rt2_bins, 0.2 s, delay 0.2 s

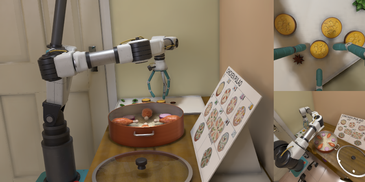R 563 184 47, 0 0 -100, -31 95 0, 70, tips 0 -41 199, 36 21 200, -36 21 200. Base. Camera 564 -1601 549, -7 96 -25, 100 6 -7

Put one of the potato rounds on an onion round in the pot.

0 128 128 122 128 128 126 161 128 130 128 125 127 128 131 127 128 128 128 128
